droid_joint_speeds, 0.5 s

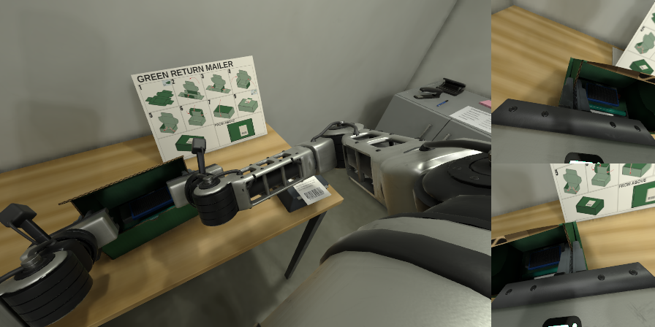R joints 53 41 -85 128 -4 -90 90, 460 -125 979, 86 -5 -50, -8 -100 -4, 2. L joints 60 37 -91 125 -1 -86 92, 470 95 979, 86 -3 -50, -1 -100 4, 4. Torso joints 476. Base. Head -36 45. Camera 106 -48 1351, 57 -42 -71, -59 -81 0

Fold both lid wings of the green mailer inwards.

[0.00, 0.00, 0.00, 0.00, 0.00, 0.00, 0.00, 1.00, -0.01, 0.04, 0.01, 0.16, 0.00, -0.12, -0.02, 0.60, 0.000, 0.000, 0.000, 0.000, 0.00, 0.00]
